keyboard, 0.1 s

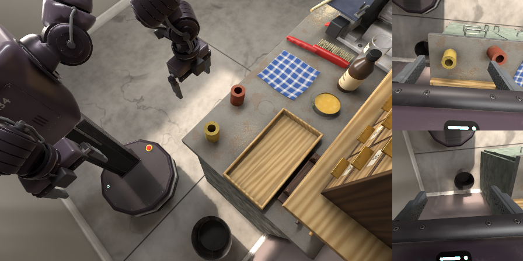R -332 484 102, 0 100 0, 70 0 71, 110. L -68 528 389, 0 100 0, 70 0 71, 110. Camera 778, -10 91 39, 99 11 0

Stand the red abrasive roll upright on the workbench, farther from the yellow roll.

R> a1 f14 L> f13
